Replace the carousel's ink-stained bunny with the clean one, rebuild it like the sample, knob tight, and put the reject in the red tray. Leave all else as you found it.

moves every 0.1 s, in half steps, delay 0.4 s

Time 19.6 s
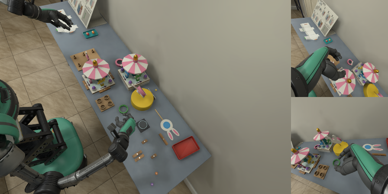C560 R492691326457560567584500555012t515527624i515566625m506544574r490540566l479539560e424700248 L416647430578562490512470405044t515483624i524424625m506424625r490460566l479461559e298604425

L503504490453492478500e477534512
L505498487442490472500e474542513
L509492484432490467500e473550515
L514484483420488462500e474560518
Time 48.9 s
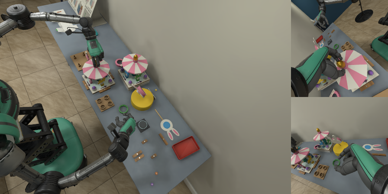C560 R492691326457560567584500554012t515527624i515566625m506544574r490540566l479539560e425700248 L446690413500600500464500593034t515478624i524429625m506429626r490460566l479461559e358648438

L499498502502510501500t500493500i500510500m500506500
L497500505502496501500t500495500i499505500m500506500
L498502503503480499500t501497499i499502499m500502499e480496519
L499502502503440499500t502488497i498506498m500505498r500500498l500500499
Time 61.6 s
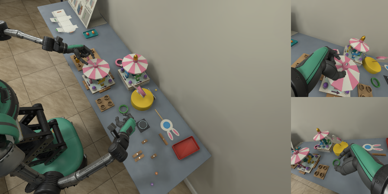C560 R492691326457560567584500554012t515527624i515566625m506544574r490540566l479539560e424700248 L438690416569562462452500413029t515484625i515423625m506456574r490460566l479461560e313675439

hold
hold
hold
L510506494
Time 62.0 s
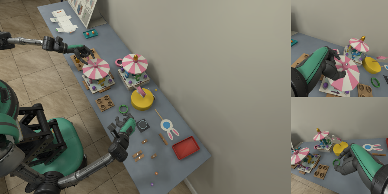C560 R492691326457560567584500554012t515527624i515566625m506544574r490540566l479539560e425700248 L438690416569562462451500413029t515484625i515423625m506456574r490460566l479461560e313688433

L522514489t500499500i500501500
L528520486
L529522484t500496500i500503500
L521518487t500491500i500508500
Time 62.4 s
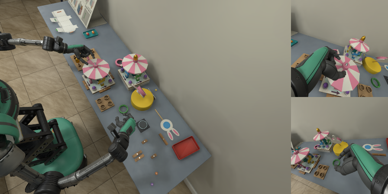C560 R492691326457560567584500554012t515527624i515566625m506544574r490540566l479539560e425700248 L438690416569562462452500413029t515484625i515423625m506456574r490460566l479461560e313688432

L514512492i500509500
Lt500494499i500506499m500500499r500500499l500500499
Lt501487497i501513497m500500497r500500497l501500498
Lt501481494i502519494l501500497
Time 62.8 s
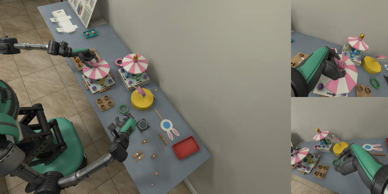C560 R492691326457560567584500554012t515527624i515566625m506544574r490540566l479539560e425700248 L444695413569562462451500413026t515481625i516425625m506456574r490460566l479461560e319692430

Lt502481494i503520494m500500497r500500497
Lt502481495i503520494m500500497r500500497l501500497
Lm500500497r500500497
Lm500500497r500500497l500500498
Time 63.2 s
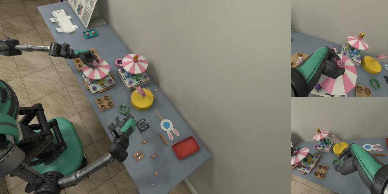C560 R492691326457560567584500554012t515527624i515566625m506544574r490540566l479539560e425700248 L445696413569562462452500412013t515472624i515432625m506456572r490460564l479461558e321694429

Lm500500497r500500497l500500498
hold
L500492500m500500497r500499498l500499498
L500484500
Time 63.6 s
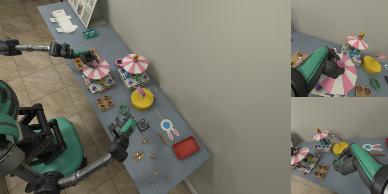C560 R492691326457560567584500554012t515527624i515566625m506544574r490540566l479539560e425700248 L445696412569562462452500412013t515472624i516432625m506456568r490460561l479461555e321694429

L500470500
L500456500m500499498r499499499l500499499
L500442500
L501434498e523480515
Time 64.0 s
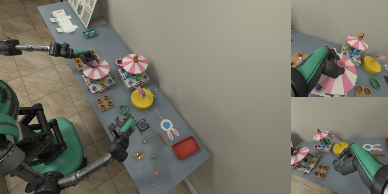C560 R492691326457560567584500554012t515527624i515566625m506544574r490540566l479539560e425700248 L445695413569562462452500412013t515472624i516432625m506456565r490460558l479460552e321694429

L503438490t503481494r500499499l500499499e532482513
L509448475e539492504
L518472451498500499500e551506490
L524494429e559516480
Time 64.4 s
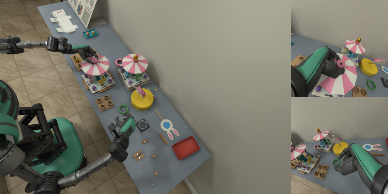C560 R492691326457560567584500554012t515527624i515566625m506544574r490540566l479539560e425700248 L445685412569562462452500412013t515472624i516432625m506455563r490459557l478459551e324692431

L530510414e565524470
L534516407e568524460
L533518404e566522455
L530520405e563520453
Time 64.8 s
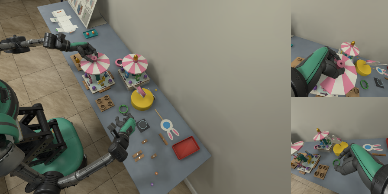C560 R492691326457560567584500554012t515527624i515566625m506544574r490540566l479539560e424700248 L448677402569561462452499412013t515472624i516432625m506455563r490458556l478458551e336691430

L528528413e552518456
L526538425
L520552443
L512566458
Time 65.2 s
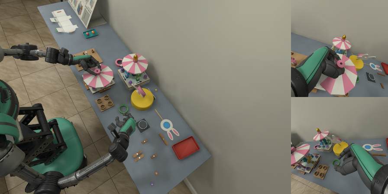C560 R492691326457560567584500554012t515527624i515566625m506544574r490540566l479539560e424700248 L455680385569561462452499412013t515472624i516432625m506455563r490458556l478458551e347695423

L506580476e479522484
L501592489e467520493
L499594497e464520494
L498588499e468520491
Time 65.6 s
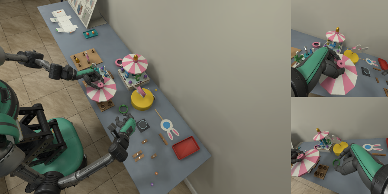C560 R492691326457560567584500554012t515527624i515566625m506544574r490540566l479539560e425700248 L460690370569561462452499412013t516472624i516432625m506455563r490458556l478458551e355700414

L498566499e478514495
L497540501
L500518500
L500504500
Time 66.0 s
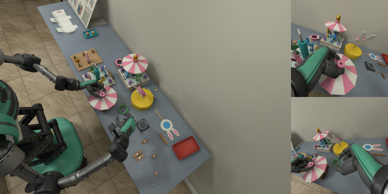C560 R492691326457560567584500554012t515527624i515566625m506544574r490540566l479539560e424700248 L461710367569561462452499412013t516472624i516432625m506455563r490458556l478458551e350704411

L498498499502500501500
hold
L500498500
hold
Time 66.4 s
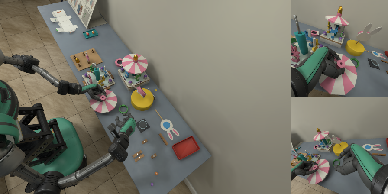C560 R492691326457560567584500554012t515527624i515566625m506544574r490540566l479539560e425700248 L461718367569561462452499412013t516472624i516432625m506455563r490458556l478458551e346707410

hold
L500502500
L500506500
L500512500
L500516500501500503500
L500512500
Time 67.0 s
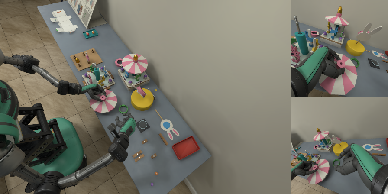C560 R492691326457560567584500554012t515527624i515566625m506544574r490540566l479539560e425700248 L461718367569562462452500412013t516472624i516432625m506455563r490458556l478458551e346707410

L500508500t502486496i501515496r500499500
Lt500495499i500505499
Lt500501500i500499500r500501500
Lt500501500i501499500r500501500
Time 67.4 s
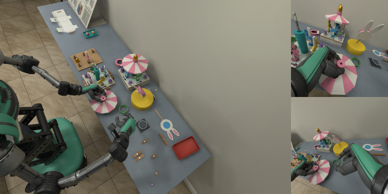C560 R492691326457560567584500554012t515527624i515566625m506544574r490540566l479539560e425700248 L461720367568562462452500412013t516472624i516432625m506455563r490458556l478458551e346707409

Lt500502500i501499500
Lt500502500i500498500
Lt500507500i500494500m500500502r500500501l500501501
Lt500508500i499492500m500501506r500502503
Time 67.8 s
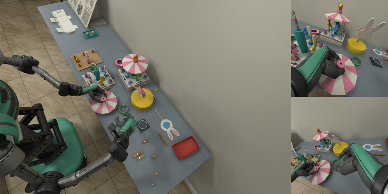C560 R492691326457560567584500554012t515527624i515566625m506544574r490540566l479539560e425700248 L461721367568563462452499412016t515474624i516430625m506455563r490459556l478458551e346707409

Lt500507500i499495500m500502507r500501506l500501504
Lm500501507r500501504l501502505
Lm500500505r500500503l501501506
Lm500500504r500500502
Lr500500502
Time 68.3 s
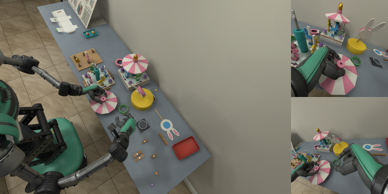C560 R492691326457560567584500554012t515527624i515566625m506544574r490540566l479539560e425700248 L461721367568563462452499412025t515480624i516425625m506456565r490459557l478459551e346707409

Lm500500501r500500502l500500502
Lr500500502
Lr500500502
L497490501502502501500
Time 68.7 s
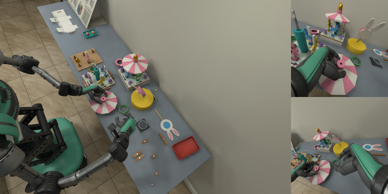C560 R492691326457560567584500554012t515527624i515566625m506544574r490540566l479539560e425700248 L461721367568563462452499412029t515483624i515423625m506457573r490460563l479461558e346707409

L495478504
L492460510501504503500
L488444514501508503500e503478531
L487426523502510501500e505468540
L489412533501508503500e505464540
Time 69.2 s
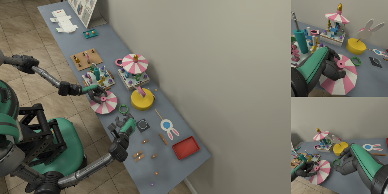C560 R492691326457560567584500554012t515527624i515566625m506544574r490540566l479539560e425700248 L460719368568563462451500413029t515483624i515423625m506457574r490460566l478461560e346707410

L488406539501508503500e505462540
L486408542502508501500e503460543
L483422550503510504500e492460544
L479434559503510504500t500497500i500503500e478460543
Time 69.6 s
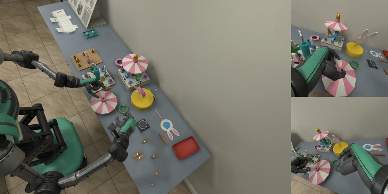C560 R492691326457560567584500554012t515527624i515566625m506544574r490540566l479539560e425700248 L458706372565564459447500415029t515483624i515423625m506457574r490460566l478461560e347703415

L471450569502508501500t500492500i500508500e458462543
L466468577502508501500t500498500i500502500
L460482588501508503500t500492499i501508499m500500499r500500499l501500499
R499500502 L456492595501508503500t500498500i500504500m500500501r500500501l501500500
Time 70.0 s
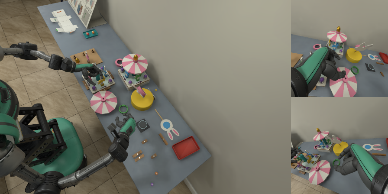C560 R492691326457560567584500554012t515527624i515566625m506544574r490540566l479539560e424700248 L454686383560567456440500420028t515483624i515423625m506457574r490460566l478461560e345692427

R491500511 L455498596501508503500t500497500i500504500m500500501r500500501
R480500523 L455500596502508501500t500498500i500502500
R464504544499502502500 L454502598502508501500t500501500i500501500e416442520
R450504566 L455504596501508503500t501492498i501509498m500500498r500499498l500500499
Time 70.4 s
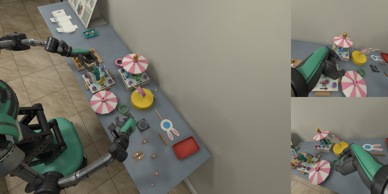C560 R492691326457560567584500554012t515527624i515566625m506544574r490540566l479539560e424700248 L446682399557568453436500423018t515476624i516430625m506457573r490460565l479461559e334686434

R441504577500502500500 L456508592501508503500t500499500i500501500m500499500r500499500l500501500
R437504580 L456516588503508502500t500497500i500502500l500501500
R436504581500504500500 L458528580503508504500t500492498i501508498m500500498r500500498l500500498
R436504581 L462540573501510503500t499501500i499499500m500500501r500501500l500499500
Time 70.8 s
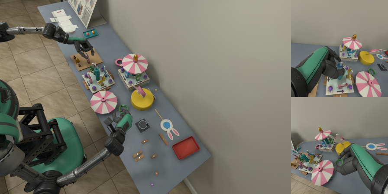C560 R486691334457560567584501554012t515527624i515566625m506544574r490540566l479539560e423702249 L437682420553569451432501427015t515475624i516433625m506457574r490460566l479461560e315676439

R436504581501502498500 L464552565502510501500t500495499i500505499m500500499r500500499l500499499
R436506581501502498500 L464560560503508502500t499505502i498494502m500500502r500500502l500500501
R436506581500504500500 L466560552503508504500m500500501
R437504580e486520554 L470556545501506503500i499495501
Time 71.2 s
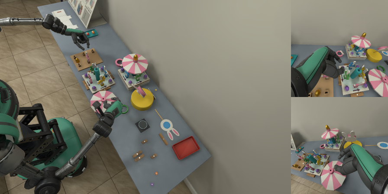C560 R473692352458560568585501552012t515527624i515566625m506544574r490540566l479539560e420706253 L427686438548571449427500432005t516468623i517440624m506456573r490459565l479461558e303665440

R437504580502502501500e484520557 L478544531502504501500
R437506580500504500500 L488528518502504501500
R445514575500504500500 L494512506
R453522568 L499502502
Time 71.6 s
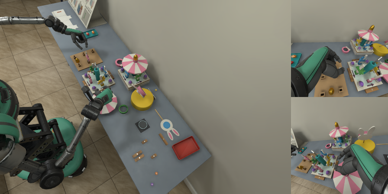C560 R458694372460561569586500550012t515527624i515566625m506544574r490540566l479539560e418711264 L420700452544572446422500437012t515472624i515435626m506456574r490460566l479461559e298664439

R461532558500502500500
R469536547
R479528534501502498500
R488518521
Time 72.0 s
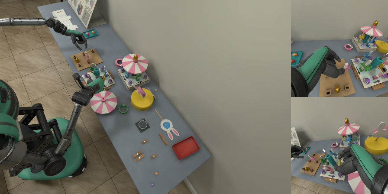C560 R447696387461560570587500549012t515527624i515566625m506544574r490540566l479539560e415713274 L418704455542573446421500438012t515473624i515434625m506456575r490460566l479461559e298665438

R495508509
hold
R500500500
hold
